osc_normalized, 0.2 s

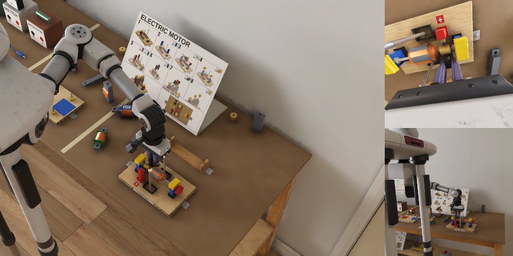R 545 -217 867, 1 0 -100, 0 100 0, 13. Base. Camera -203 -895 2277, 52 37 -77, 63 -78 5

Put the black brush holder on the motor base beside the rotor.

[0.000, 0.000, 0.000, 0.000, 0.000, 0.000, 0.49, 0.000, 0.000, 0.000]
